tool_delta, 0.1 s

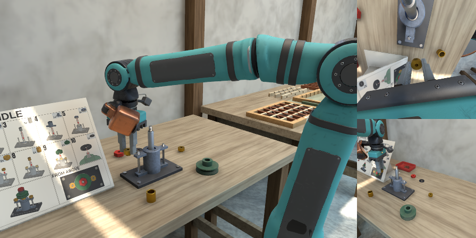R -153 356 814, 0 100 0, 90 0 -43, 26. Base. Camera 489, 0 31 95, 100 0 0

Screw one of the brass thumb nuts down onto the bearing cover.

R543496493500501442474 B500500500
